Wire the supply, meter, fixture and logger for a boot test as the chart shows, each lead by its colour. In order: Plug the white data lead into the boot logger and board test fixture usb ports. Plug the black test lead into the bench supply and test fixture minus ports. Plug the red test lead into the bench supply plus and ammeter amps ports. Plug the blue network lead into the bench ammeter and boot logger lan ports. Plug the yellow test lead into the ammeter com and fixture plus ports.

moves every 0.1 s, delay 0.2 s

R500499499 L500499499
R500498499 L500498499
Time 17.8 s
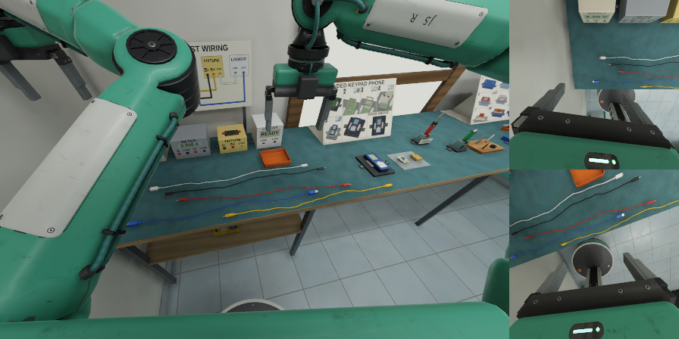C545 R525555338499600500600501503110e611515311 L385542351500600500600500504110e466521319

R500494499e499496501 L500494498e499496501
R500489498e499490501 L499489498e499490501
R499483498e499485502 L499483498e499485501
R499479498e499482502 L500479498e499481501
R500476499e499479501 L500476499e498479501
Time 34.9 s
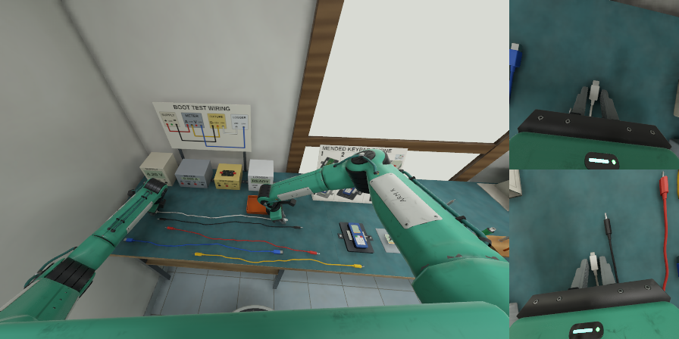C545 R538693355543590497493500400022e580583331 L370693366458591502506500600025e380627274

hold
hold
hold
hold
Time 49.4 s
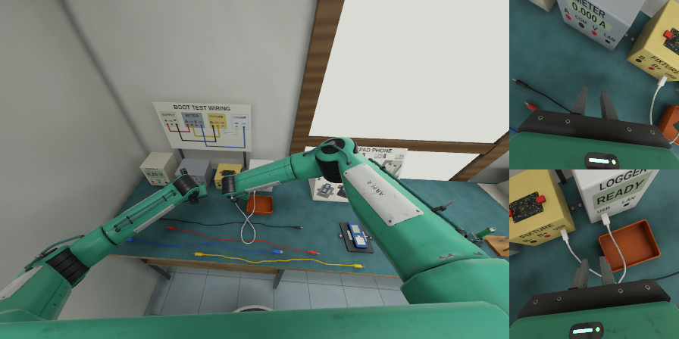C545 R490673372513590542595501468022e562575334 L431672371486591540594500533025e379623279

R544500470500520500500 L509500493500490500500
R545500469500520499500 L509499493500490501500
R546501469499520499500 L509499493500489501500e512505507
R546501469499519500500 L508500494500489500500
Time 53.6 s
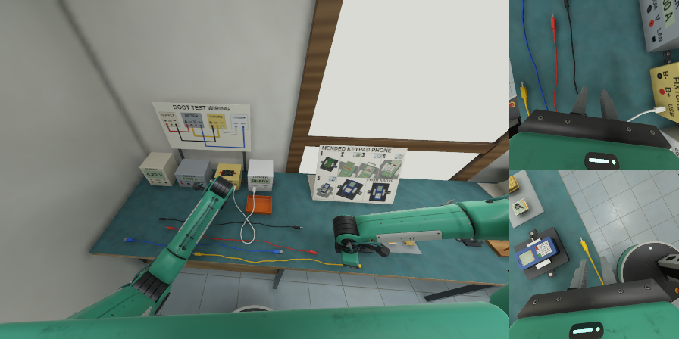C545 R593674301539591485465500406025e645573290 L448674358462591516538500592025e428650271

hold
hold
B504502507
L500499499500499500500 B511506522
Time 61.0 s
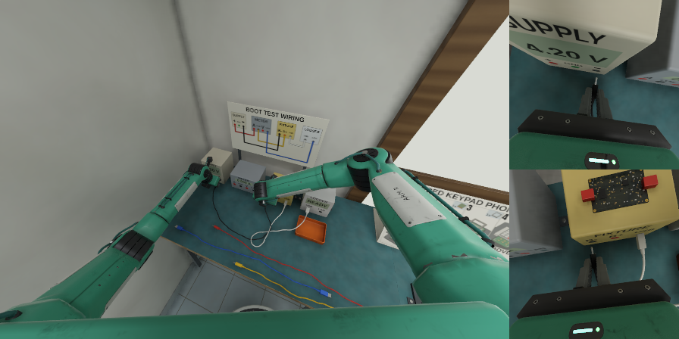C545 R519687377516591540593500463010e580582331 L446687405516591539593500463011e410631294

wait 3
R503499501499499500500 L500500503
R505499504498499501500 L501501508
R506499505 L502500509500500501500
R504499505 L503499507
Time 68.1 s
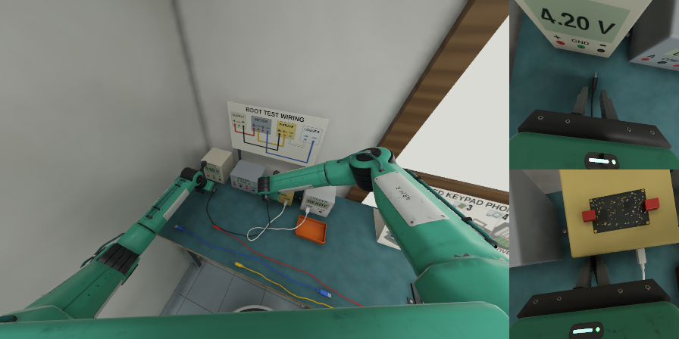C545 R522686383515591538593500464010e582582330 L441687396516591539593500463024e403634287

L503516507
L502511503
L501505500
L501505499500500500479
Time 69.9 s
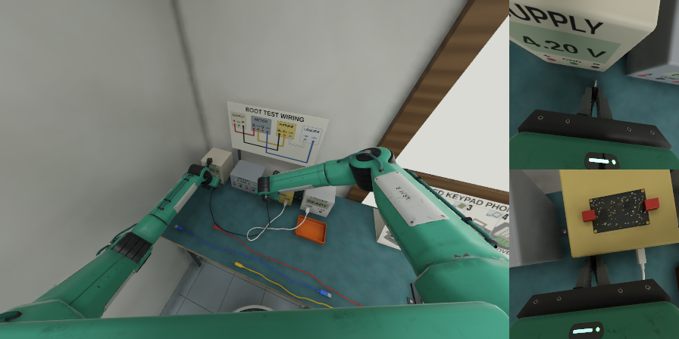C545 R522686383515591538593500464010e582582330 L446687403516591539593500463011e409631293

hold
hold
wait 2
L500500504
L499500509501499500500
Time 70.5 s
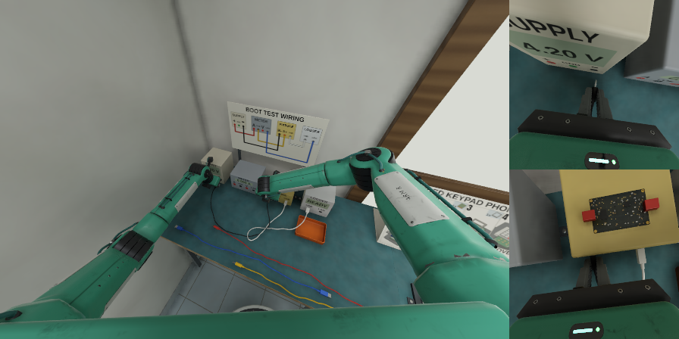C545 R522686383515591538593500464010e582581330 L446687404516591539593500463011e410631294

L500499510
L501499509
L501498507
L501499505
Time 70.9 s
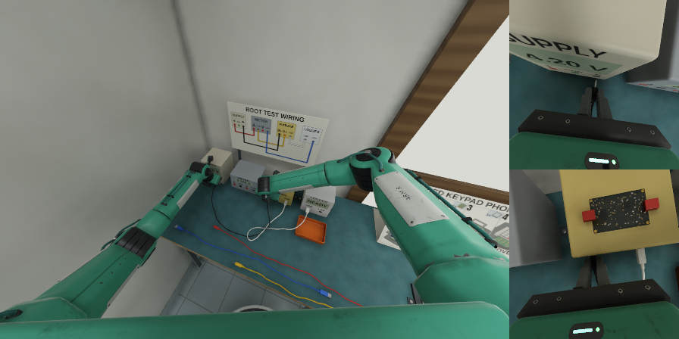C545 R522686383515591538593500464010e582581330 L446687408515591539593500464011e412629297

L503499505
L503499508
L504499510
L504499510
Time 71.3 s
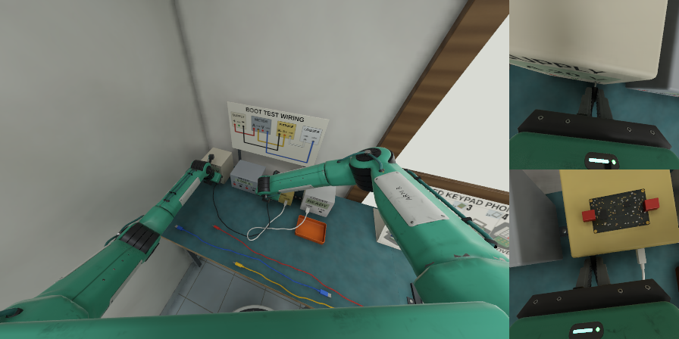C545 R522686383515591538593500464010e582582331 L447687411516591539593500464011e415627300

L505500512
L504500512
L504500512
L504499512
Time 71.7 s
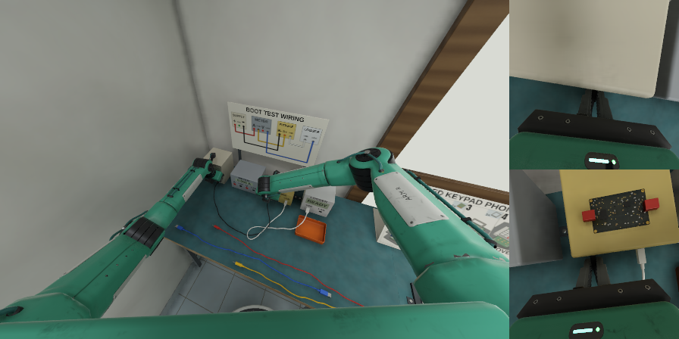C545 R522686384515591539593500464010e582582332 L448687414515592537593499463011e418625304

hold
L504499511
L503499508
L501499504
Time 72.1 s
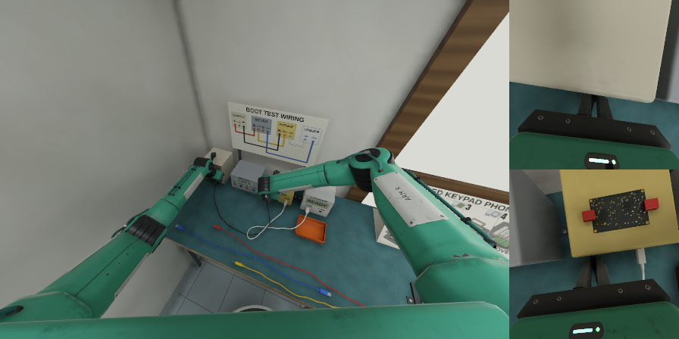C544 R522686384515591539593500464010e582582332 L448687414515592536593499463011e418625305

L500499501
L500499498
L500499498
hold
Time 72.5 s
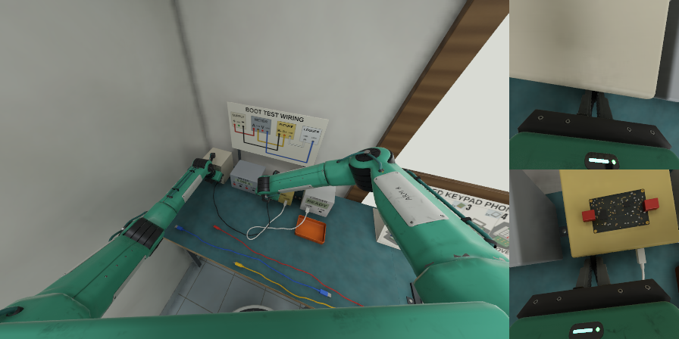C545 R522686383515591538593500464010e582582331 L447687412515591539593500464011e416626301

hold
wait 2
L499498497
L498498497
hold
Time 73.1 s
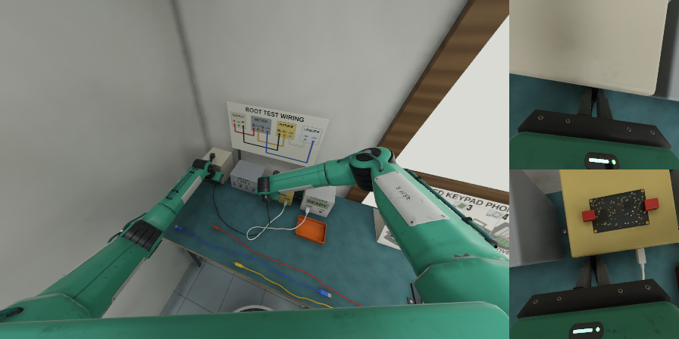C545 R522686382515591538593500464010e582581330 L447687412515591540593500464011e416627300

hold
R499500498500500500510 L499498497500499500510
R500500498 L499498498
hold
R500498499 L499498499
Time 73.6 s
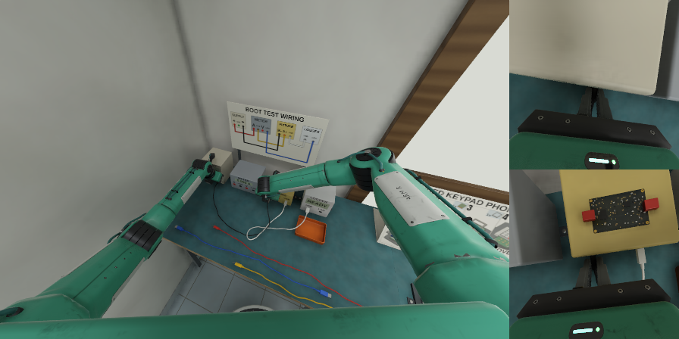C545 R521686382515591538593500464020e581582330 L447687412515591540593500464021e415627300

R499491496 L499492496
R497483490 L498485492
R494476478 L494478482
R492474465500502500500 L491475472
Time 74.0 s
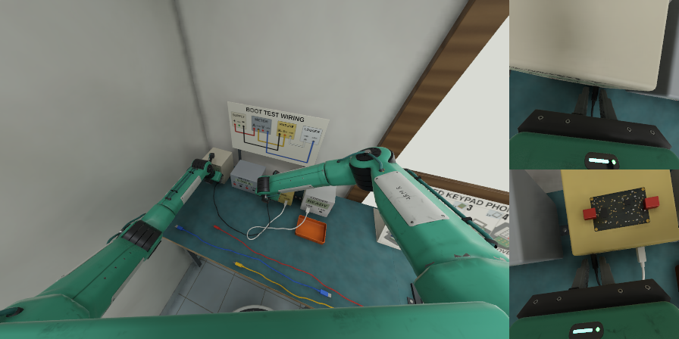C545 R521684381515591538593500464020e583579330 L447685411515591540593500464021e413627299

R500479455500507500500 L490478463500496500500
R511487449500512500500 L493484458500491500500
R523494452500516500500e517499496 L499492462499486500500e486513475
R530498457500518500500 L504497470499484500500
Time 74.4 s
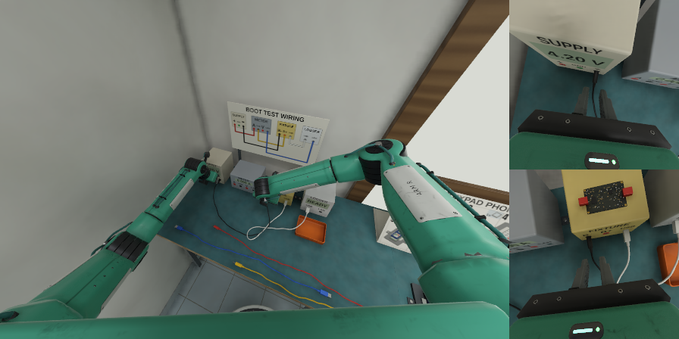C545 R521675366517591537591500458020e589575330 L444676399513590541595500468021e403633288

R534501460500520500500 L507499474499483500500
R535502460500520500500 L508500476500483499500
R534501460500520499500 L508500477500483500500
R534500459499520499500 L508500476500483500500
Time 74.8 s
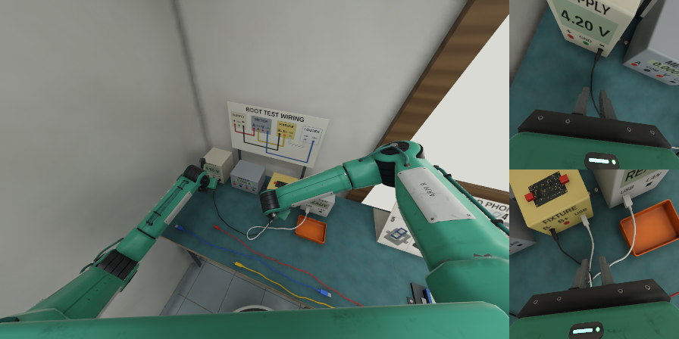C545 R532674348526591532576501435020e598576327 L445674386504591542600500491021e402638280

R533500460500519500500 L508500477500483500500
R533501461500519500500 L507500477499483500500
R533501461500519499500 L508500477499483500500
R533500461500519499500 L507500477500483500500
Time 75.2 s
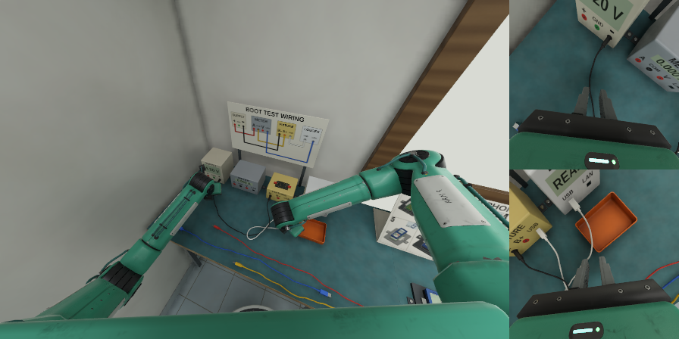C545 R546674331534591523555501416020e609580321 L448675377493590542599500517021e407644274

R533500460500519499500e527504482 L507500477500483500500
R533500461499520500503e529503479 L507500476500483500503
R532501461499519500500e529503477 L508500477500483500500
R533501460500519499500 L507501476499483500500
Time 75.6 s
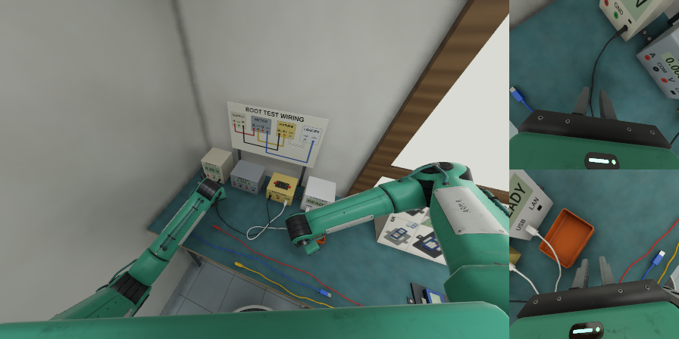C545 R560675315540591513529501404021e621582313 L451675367483591539591500541021e413648269

R533500460500519499500 L507500476499483500500
R532500461500519499500 L506500477500483500500
R532500461500519500500 L507500477500483500500
R533500460500519500500 L507500477500483500500e517506493
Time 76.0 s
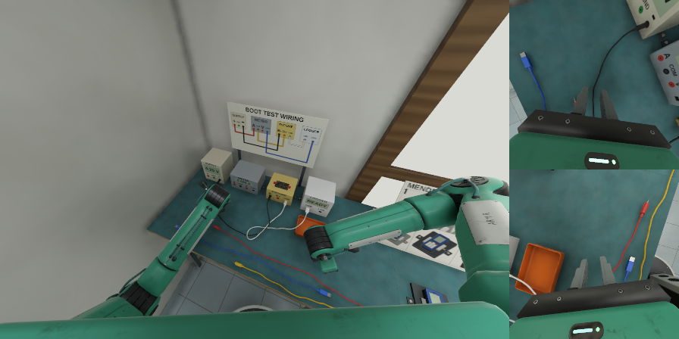C545 R574675298542591501501500400023e634583301 L454676358474591533578500563024e421652264

R533500460500519499500 L507501477499483500500
R532501461500519499500 L507503477499483500500
R529508464499518500500 L505510479500485500500
R525516468499516500500e518500463 L504518482500487500500
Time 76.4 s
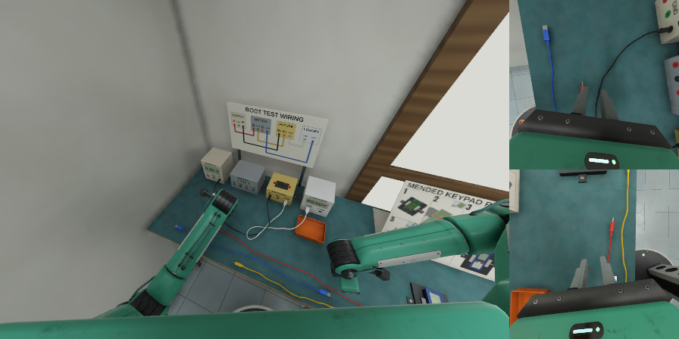C545 R588675282541591489473501404023e648581283 L457676348467591525560500580024e428654260

R515517480500509499500 L502518489500492500500
R506514490500504499500 L501515495
R500510498 L499509499
R499506499 L499505499500500500500
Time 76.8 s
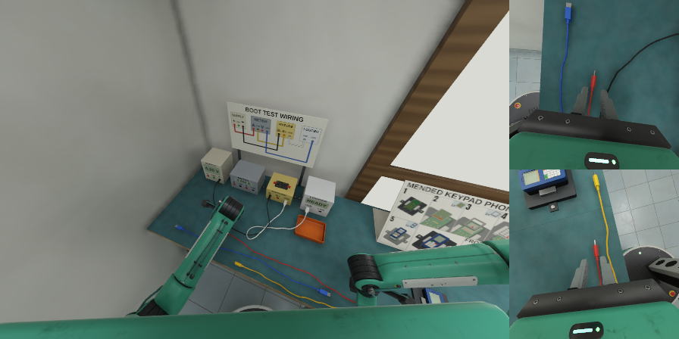C545 R597682271538590481455500411023e652582274 L459683342463591519546500589024e432656256

R500502499
L500500498
hold
hold
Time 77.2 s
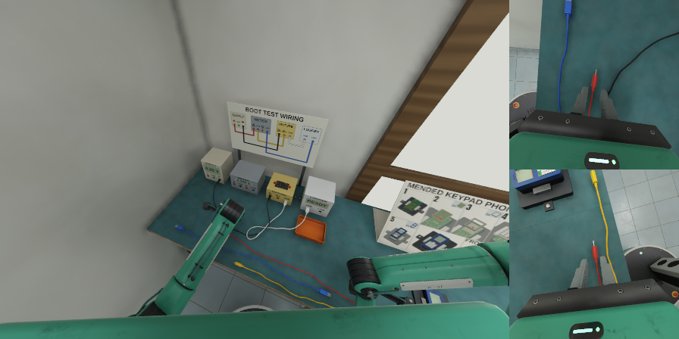C545 R598684271538590481455500411023e652582274 L459685342463591519546500589024e432656254

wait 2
R498499499 L499499500
L499499501
hold
R499499500
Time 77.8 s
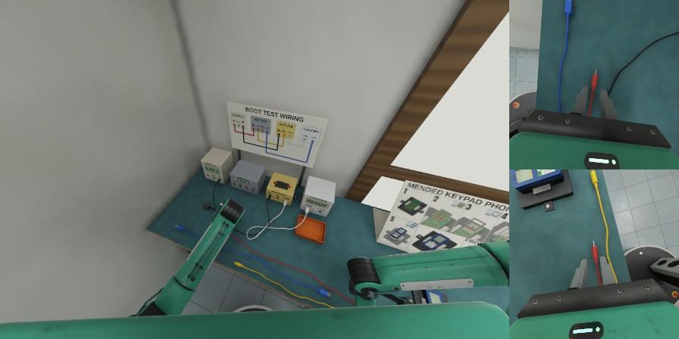C545 R597684271538590481455500411023e652583274 L459685342463591519546500589024e432656255

hold
hold
R502504497500501500500 L495504501
R505510495500501500497 L491510503500500500497
R508515493500501500500 L488515504
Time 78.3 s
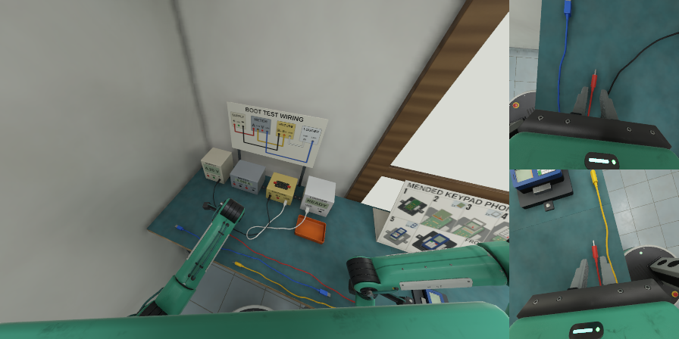C545 R597684271538590481455500411023e652583274 L459685343463591519546500589024e432656255

R508517493 L488518504
R505515495501501500500 L491516503e494499501
R502510497 L496511501
R500505499 L498505500
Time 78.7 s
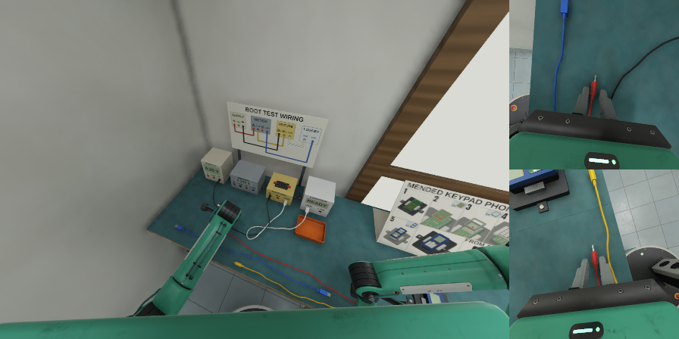C545 R601691269538590480453500412020e652585273 L455692345463591519546500589021e429656254

hold
R499501499500500500480 L499501499500500500479
hold
hold
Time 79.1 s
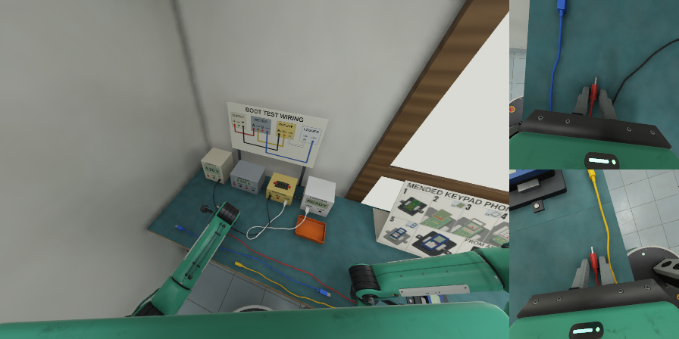C545 R601693269538590480453500412020e652585274 L454694345463591519546500589020e429656255

hold
hold
hold
R500492501 L500495500
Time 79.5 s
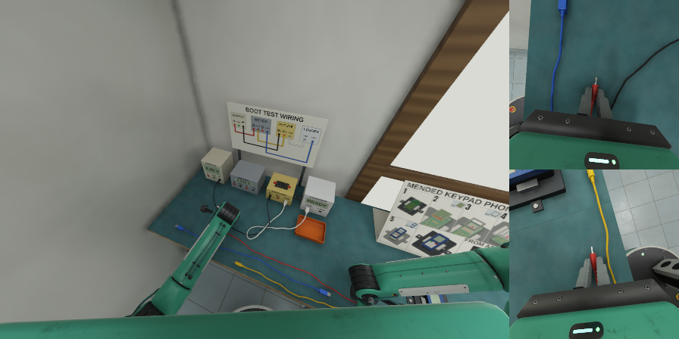C545 R601693269538590480453500412010e652585274 L454694345462591519546501589011e429656255

R499482502 L500488500
R489472509501496500500 L498479501
R478469519501492500500 L496473503500503500500
R468475528501489499500e484504533 L494474511500508500500
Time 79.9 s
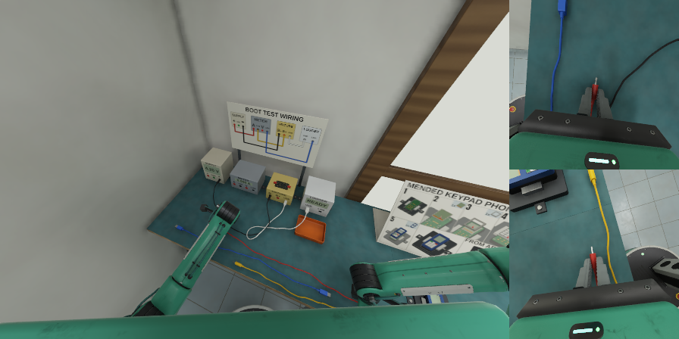C545 R601688269538591480453500412010e653583272 L454691345463591519546500589011e429656255

R463482535502487498500e475509544 L491478518500511500500
R459486538502486499500e468511547 L490483521500513500500
R459488537502486499500 L490486521501514500500
R459489536502486500500 L490488519501514500500
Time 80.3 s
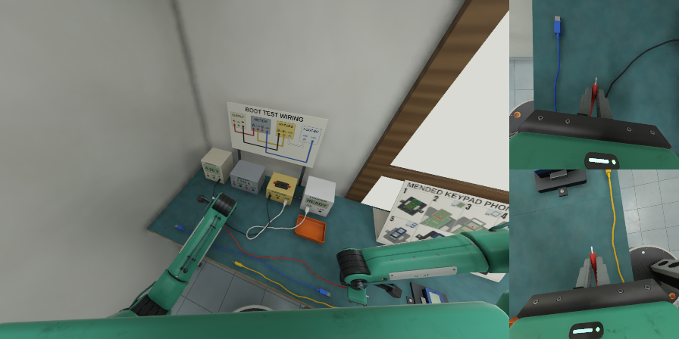C545 R587678282541590489469503405010e643586288 L452681351465591523557500582011e424654261

R458490535502485500500 L490489519500514500500
R457492536503485500500 L490492519500514500500
R457494536503485500500 L490494519500514499500e481491512
R456495537503485500500 L489495518501514499500
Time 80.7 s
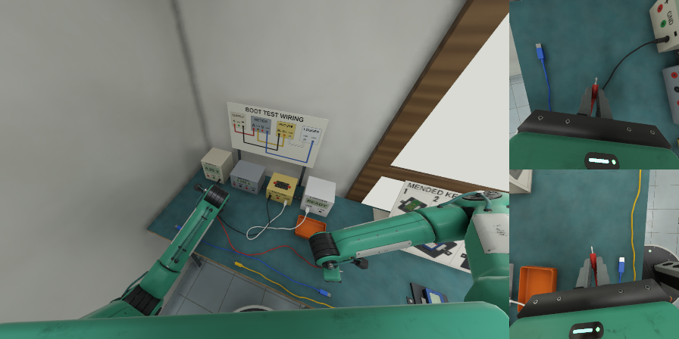C545 R570674298543590501491505401010e628589305 L448676360471591530573501569011e418650266

R456496535502485500500 L489495517501514500500
R455498535502485501500e459496528 L489496517500514500500
R455499535503485501500e459496525 L489497517500514500500
R455500535503485501500 L489499517501514500500
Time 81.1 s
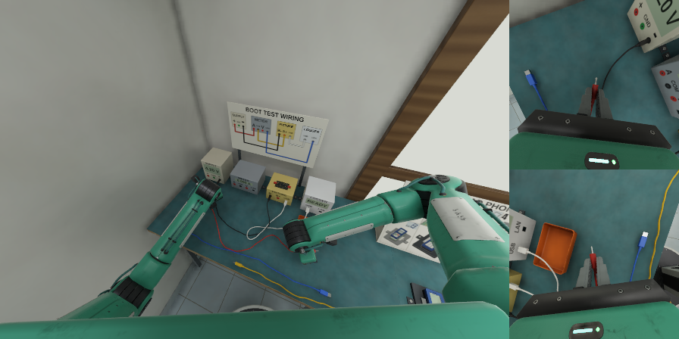C545 R551673314541590513513508401010e611589318 L444674367478591536585500552011e410647270

R456501534503485501500 L489500516501513500500
R456500535503484501500 L489500516500513500500
R455500535502484501500 L489500516500514500500
R455500535502485502500 L490500516501514500500
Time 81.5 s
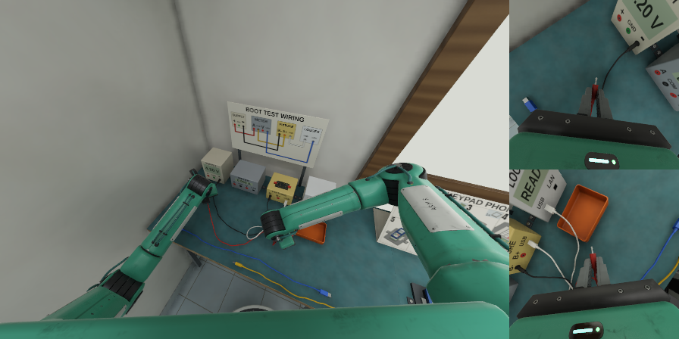C545 R532673330536590525535512407010e594588326 L439674375486591540594500534011e404643273

R456501534502485502500 L489500516501514500500
R456501535502484502500 L490501516500514500500
R456500535503484502500 L490500516500514500500
R456500535503484502500 L490500516500514500500
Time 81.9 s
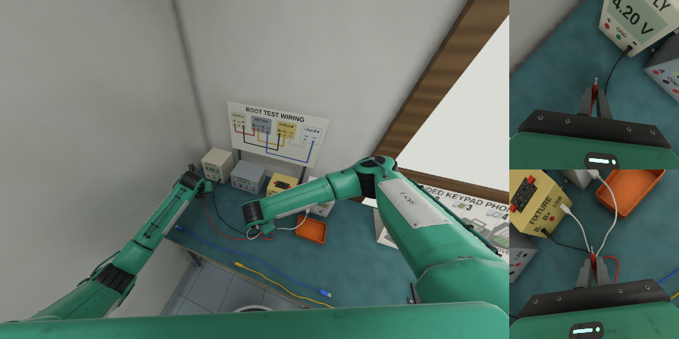C545 R513674345528589535555515418010e580586330 L434675382494591542599500513011e399639276

R456500534502485502500 L489500516500514500500
R456500535502485502500 L489500516501514500500
R456501535502484503500 L490500516501514500500
R456501534501484503500 L491502518500514500500
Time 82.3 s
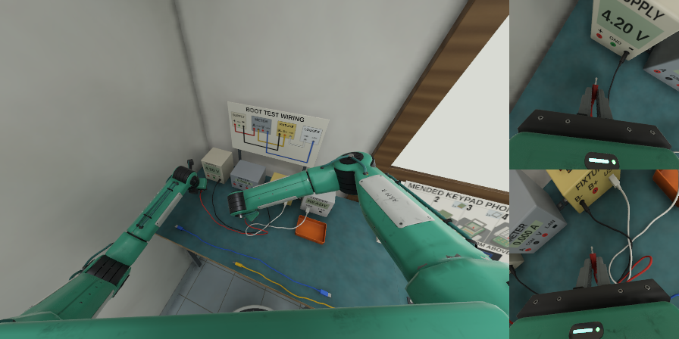C545 R494674361517589543571518433010e565585331 L430676390503591542600500492011e396634280

R457501535501484503500 L492504521500514500500
R461504537502485502500 L496510526500512500500
R467509539502487502500 L500515529501510501500
R479516541501490502500 L505516528501507501500
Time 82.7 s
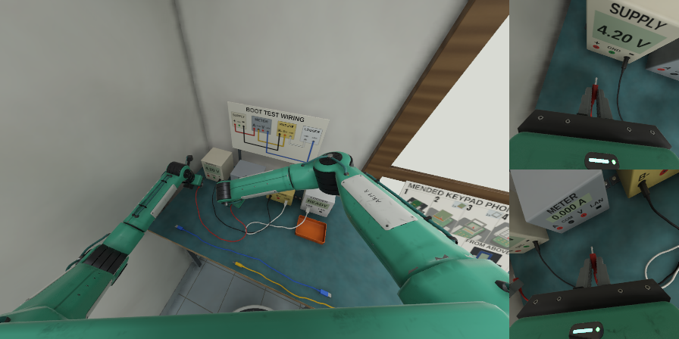C545 R475675376504588547585522451010e552587330 L426678399512591540596499472011e397629288

R491520539500493502500 L507515522500504500500
R500517528501496502500 L506510514
R504511515 L505505507
R505506507 L503501503
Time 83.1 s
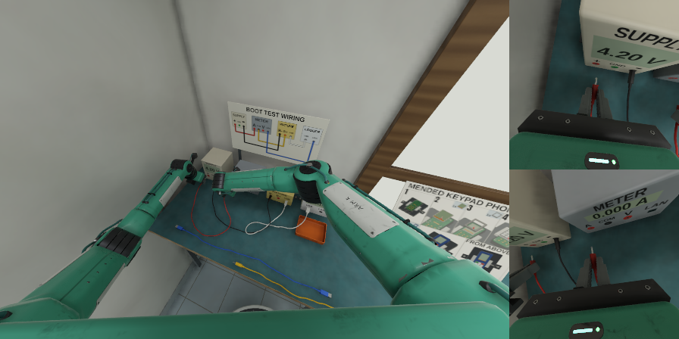C545 R467683393496588547590524463010e541593326 L427685410516591538593499463011e405625297

R503503503500500500500 L502500501
R502501501 L501500500
hold
hold
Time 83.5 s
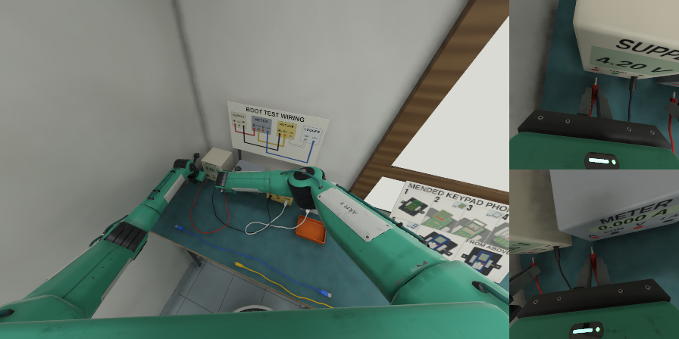C545 R468685397495588548590524464010e539595325 L428686412516591539593499463011e406625298

hold
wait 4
R502499498 L502498499
R503498498
L502498498
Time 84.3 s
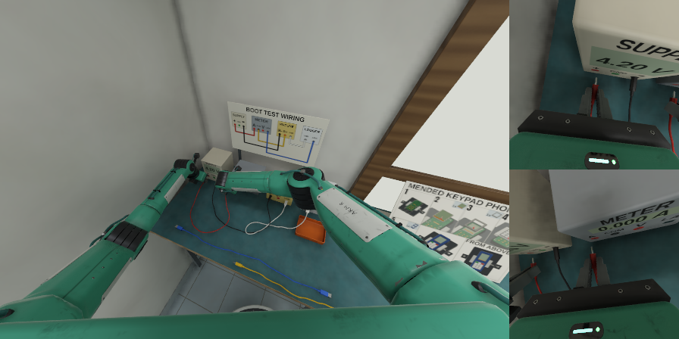C545 R468686397495588548590524464010e539595325 L428687412516591539593499463011e407625298

L502498498
hold
R501499498
R503500500 L500499501
R507501503 L499499505500500501500
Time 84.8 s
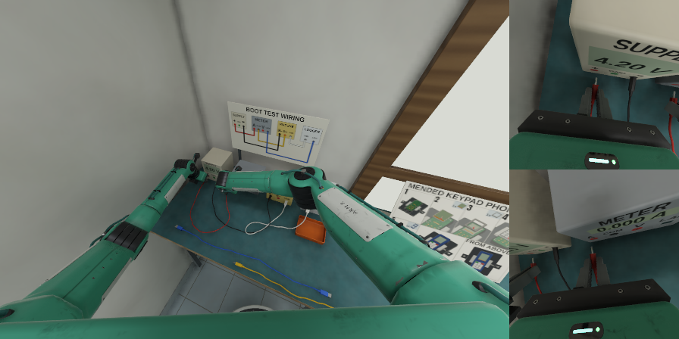C545 R468686397495588548590524464010e540594325 L428687411516591539593499463011e407625298

R509501505 L500499508
R508500506 L502499509
R506499505 L503499506
R504499504 L502498504
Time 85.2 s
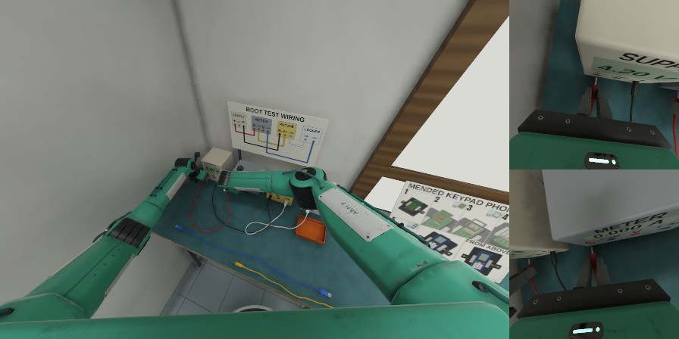C545 R471686399495588548590524464010e541595325 L428687415515591538593500463011e409623302

R503499505 L503498506
R505499507 L504499508
R506499509 L505499509
R506500511500500500500 L505499509
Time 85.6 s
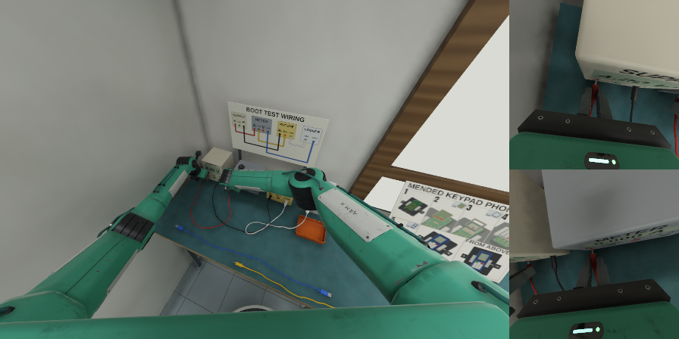C545 R472686402495588547590524464010e540596326 L429687418516591538593500463011e412621305

R507500512 L506499511
R508500514 L507499513
R507500513 L506499512
L506499512
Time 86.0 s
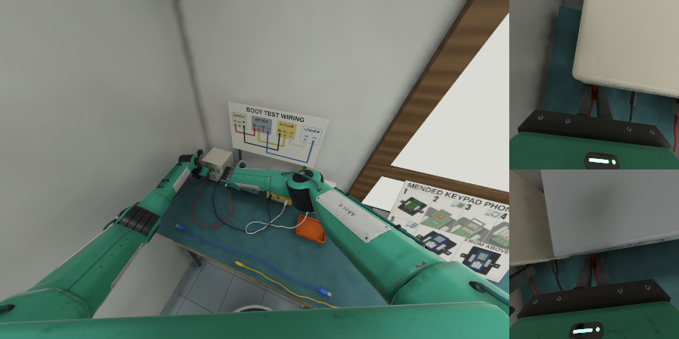C544 R473686405495589546590524464010e538597326 L429687421515592536593500463011e416617310

hold
hold
R506500510 L505499510
R505500507 L504499507
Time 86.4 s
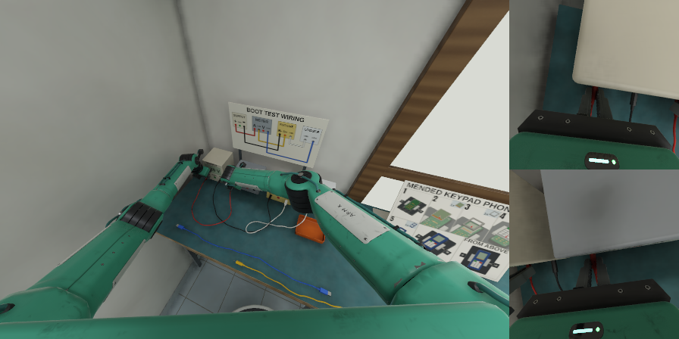C544 R473686406495589546590524464010e538597326 L430687422515592536593499463011e417616312

R504500504 L503499504
R503500500 L502499500
R502500499 L502499499
L502499499
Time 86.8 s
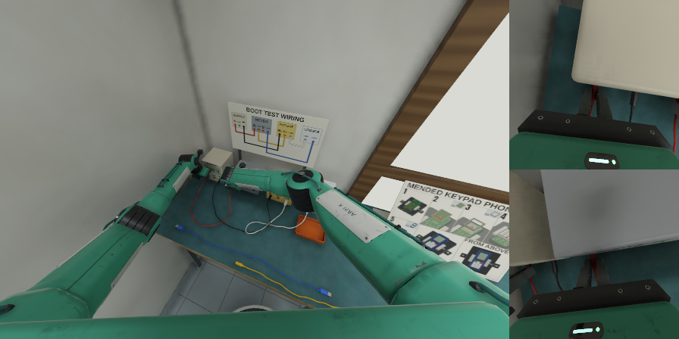C545 R472686404495588547590524464010e539596325 L429687419515592537593500463011e414619308

hold
hold
R503499500500500500510 L503499500501501500510
R503499500 L503499501
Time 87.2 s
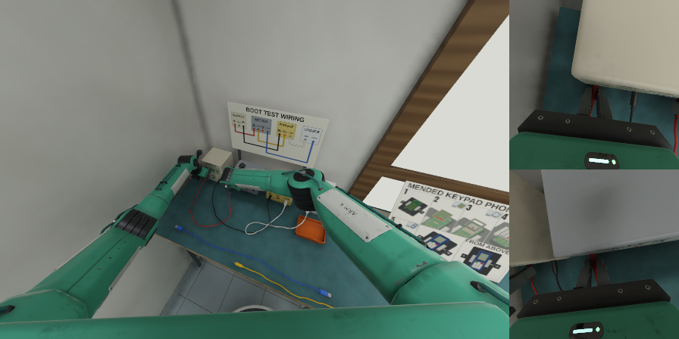C545 R472686403495588547590524464010e540596325 L429687419515591538593500463011e413620306

R502499500 L502499500500500500500
R501497498 L501497498
R501490493 L499490494
R501482487 L497483489
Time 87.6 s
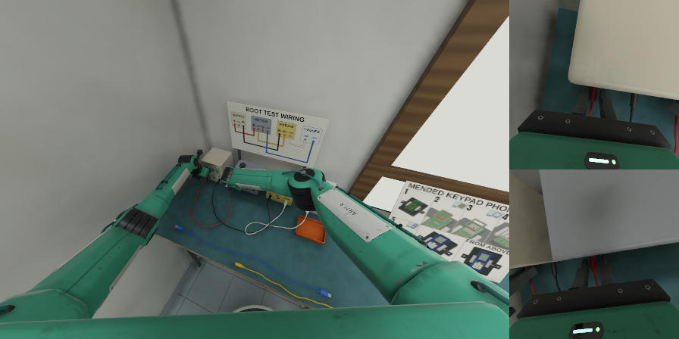C545 R473686403495588547590524464020e540595324 L429687419515591538593500463021e413619306

R497476477 L493477480
R493475466500502500500 L490474470500499499500
R499479456500506499500 L487479461500494499500e465514468
R510486450499511498500 L487485457500489500500
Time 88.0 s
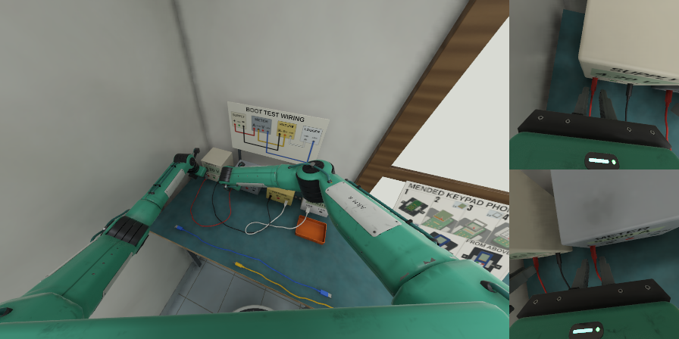C545 R471678394495588547590525463020e547588329 L426678411515591538593500464021e403624297

R525493452499515498500 L492492461500486500500
R534497455498517498500 L496496468500483499500
R540500456498518497500 L498499472500482499500
R540501457498519497503 L498500474500482500503
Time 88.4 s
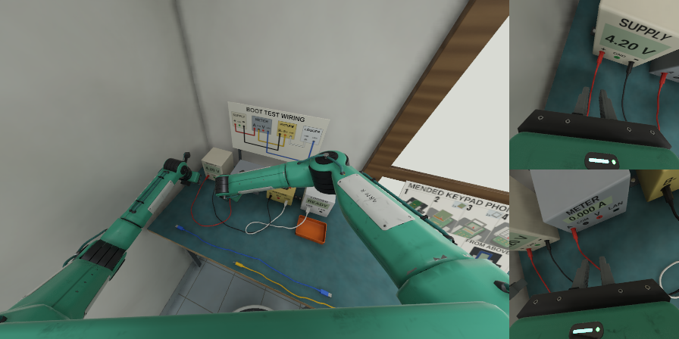C545 R479674375507588546582522446020e557584332 L423674396507591541599500483021e393630284

R540501456498519497500 L498500474499482500500
R540501456497519498500 L498500474499482500500
R540501456497519498500 L498500475500482500500
R541501456497519498500 L499500475500482500500
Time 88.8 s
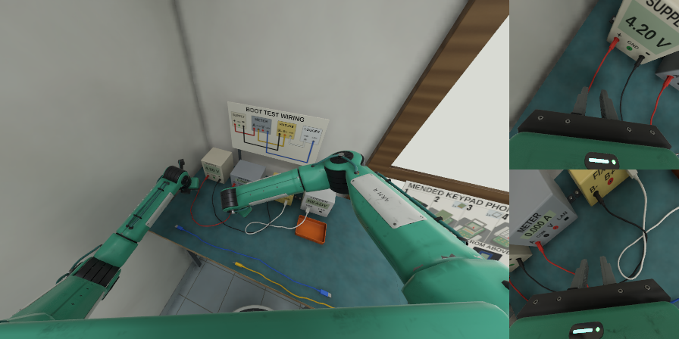C545 R495674356521589540565518426023e567586331 L421674385496591541600500510024e392635275

R541501456497519498500 L499500474500482500500
R540501457497519498500 L498500474500482500500
R539501456497519498500 L498500474499482501500
R539501456497519498500 L498500474499483501500
